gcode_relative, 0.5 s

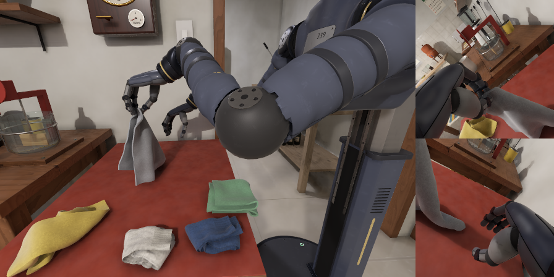R 546 -210 906, 15 15 -98, 98 -13 13, 44, tips 15 17 125, 21 76 126, 4 76 125, -12 76 121, -28 78 109. L 608 -13 1048, 33 -5 -94, -93 16 -34, 1, tips 18 -43 121, 21 -60 125, 5 -58 125, -12 -54 121, -28 -55 109. Base. Camera 417 548 1161, -1 -94 -35, -100 2 -3

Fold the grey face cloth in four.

T1 G91 G1 X0.0 Y0.0 Z0.0 A0.0 B0.0 C0.0 S44.1
T2 G91 G1 X-3.5 Y11.0 Z82.5 A-1.5 B-8.0 C0.1 S0.0
